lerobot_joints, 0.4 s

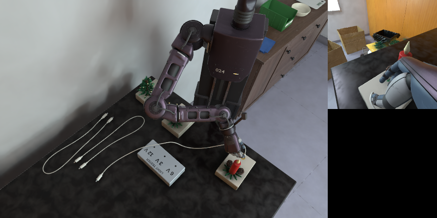R joints 58 20 -105 124 7 -65 127, 323 139 1102, -16 60 -79, 99 14 -9, 15, tips 13 20 104, 13 59 105, 6 36 62, -8 34 55, -18 33 50. Torso joints 928. Base. Camera 856 -52 2071, -55 -16 -82, -28 96 0
{"j1.pos": 58.5, "j2.pos": 19.8, "j3.pos": -105.5, "j4.pos": 123.9, "j5.pos": 7.4, "j6.pos": -65.5, "j7.pos": 126.9, "grip.pos": 18, "thumb_x.pos": 12.8, "thumb_y.pos": 20.4, "thumb_z.pos": 103.9, "index_x.pos": 12.7, "index_y.pos": 59.4, "index_z.pos": 105.2, "middle_x.pos": 5.6, "middle_y.pos": 36.3, "middle_z.pos": 62.3, "ring_x.pos": -8.4, "ring_y.pos": 33.7, "ring_z.pos": 55.3, "little_x.pos": -18.2, "little_y.pos": 32.9, "little_z.pos": 50.0, "t1.pos": 928.5, "forward.pos": 0.0, "left.pos": 0.0, "turn_left.pos": 0.0}

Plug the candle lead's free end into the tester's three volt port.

{"j1.pos": 60.2, "j2.pos": 22.8, "j3.pos": -106.0, "j4.pos": 127.2, "j5.pos": 6.0, "j6.pos": -66.4, "j7.pos": 124.9, "grip.pos": 19, "thumb_x.pos": 12.8, "thumb_y.pos": 19.8, "thumb_z.pos": 104.4, "index_x.pos": 12.3, "index_y.pos": 59.7, "index_z.pos": 105.1, "middle_x.pos": 5.6, "middle_y.pos": 36.4, "middle_z.pos": 62.5, "ring_x.pos": -8.4, "ring_y.pos": 33.7, "ring_z.pos": 55.4, "little_x.pos": -17.7, "little_y.pos": 33.0, "little_z.pos": 49.3, "t1.pos": 928.5, "forward.pos": 0.1, "left.pos": 0.1, "turn_left.pos": 0.0}
